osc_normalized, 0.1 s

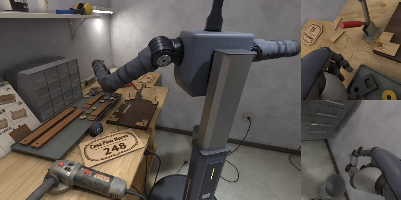R 451 -426 136, 0 0 -100, 98 20 0, 0, tips 33 78 94, 29 109 122, 5 40 64, -10 38 59, -22 37 54. L 556 407 90, 0 0 -100, -47 88 0, 30, tips 15 -16 124, 15 -78 125, 6 -43 75, -10 -40 66, -21 -39 59. Base. Camera -638 480 586, 86 -26 -45, -27 -96 4

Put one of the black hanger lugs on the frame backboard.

[0.000, 0.000, 0.000, 0.000, 0.000, 0.000, 1.00, 0.000, 0.000, 0.000, 0.000, 0.000, 0.000, 0.000, 0.000, 0.000, 0.000, 0.000, 0.000, 0.000, 0.000, 0.000, 0.002, -0.003, -0.019, 0.000, 0.000, 0.000, 0.37, 0.000, 0.000, 0.000, 0.000, 0.000, 0.000, 0.000, 0.000, 0.000, 0.000, 0.000, 0.000, 0.000, 0.000, 0.000, 0.000, 0.000, 0.000]
